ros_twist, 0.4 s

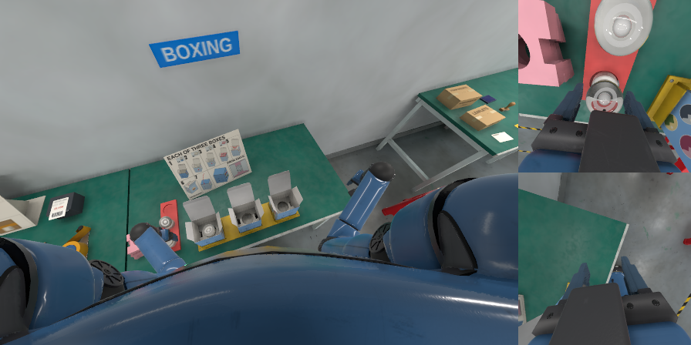R 384 -503 257, 18 -17 -97, -77 -64 -3, 60. L 289 437 58, 0 0 -100, 21 -98 0, 76. Base. Camera 96 -8 991, 50 -6 -87, -12 -99 0

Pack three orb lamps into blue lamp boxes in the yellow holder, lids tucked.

right_twist: {linear: {x: 0.000, y: 0.000, z: 0.000}, angular: {x: 0.00, y: 0.00, z: 0.00}}
right_gripper: {position: 0.060}
left_twist: {linear: {x: 0.001, y: 0.001, z: -0.002}, angular: {x: 0.00, y: 0.00, z: 0.00}}
left_gripper: {position: 0.053}
cmd_vel: {linear: {x: 0.000, y: 0.000}, angular: {z: 0.000}}
